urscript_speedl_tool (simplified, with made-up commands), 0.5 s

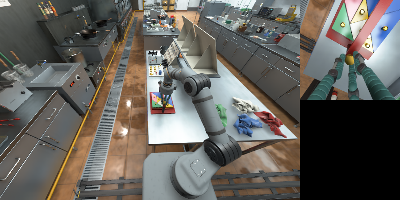R 126 662 558, 0 100 0, 24 0 97, 26. Base. Camera 1637, 0 75 66, 100 0 0

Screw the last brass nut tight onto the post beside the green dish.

speedl(in_tool([0.000, 0.000, 0.001, -0.01, 0.01, 1.73]), a=5)
rq_move(215)
set_base([0.000, 0.000, 0.000])
